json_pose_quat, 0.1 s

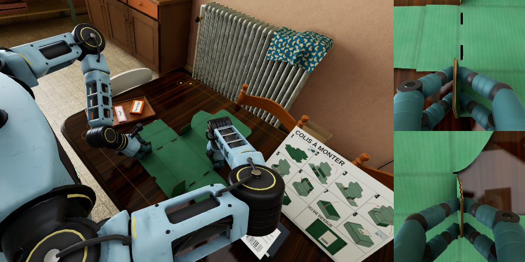R 565 -120 65, 24 -1 -97, -1 -100 1, 0, tips 19 -5 131, 19 8 131, -19 8 131, -19 -5 130. L 375 111 46, 64 -1 -77, -1 -100 0, 0, tips 19 3 130, 19 -9 131, -19 -8 131, -19 5 130. Base. Camera 125 -350 715, 53 44 -72, 73 -67 13
{"right": {"position": [0.565, -0.120, 0.065], "rotation": [0.006, 0.993, -0.006, 0.119], "gripper": 0.000, "thumb": [0.019, -0.005, 0.131], "index": [0.019, 0.008, 0.131], "middle": [-0.019, 0.008, 0.131], "ring": [-0.019, -0.005, 0.130]}, "left": {"position": [0.375, 0.111, 0.046], "rotation": [0.003, 0.940, -0.005, 0.341], "gripper": 0.000, "thumb": [0.019, 0.003, 0.130], "index": [0.019, -0.009, 0.131], "middle": [-0.019, -0.008, 0.131], "ring": [-0.019, 0.005, 0.130]}, "base": [0.000, 0.000, 0.000]}

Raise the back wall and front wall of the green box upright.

{"right": {"position": [0.550, -0.118, 0.065], "rotation": [0.003, 0.972, -0.005, 0.233], "thumb": [0.019, 0.019, 0.116], "index": [0.019, -0.028, 0.105], "middle": [-0.019, -0.027, 0.106], "ring": [-0.019, 0.029, 0.104]}, "left": {"thumb": [0.019, -0.021, 0.114], "index": [0.019, 0.025, 0.106], "middle": [-0.019, 0.026, 0.105], "ring": [-0.019, -0.029, 0.104]}}
